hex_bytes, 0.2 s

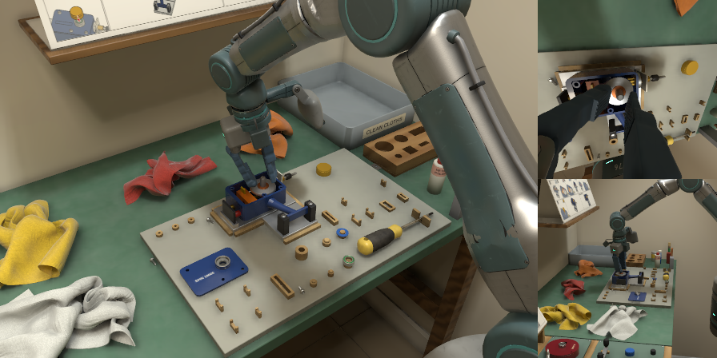R 2 600 805, 21 98 6, 94 -22 25, 26. Base. Camera 695, 0 60 80, 100 0 0

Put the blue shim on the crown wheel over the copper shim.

79A87C7997FD7DD86DB4E800800800
